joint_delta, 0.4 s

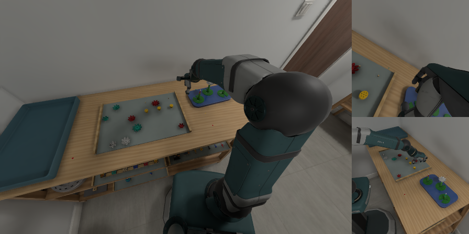R joints -17 11 106 25 11, 586 179 148, -1 11 -99, 99 14 1, 32, tips 16 14 108, 16 79 109, 6 44 74. Torso joints 492. Camera 14 181 615, 60 6 -80, 10 -99 0

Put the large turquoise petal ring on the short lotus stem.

R383474595422572501t500501500i500500500m500500499
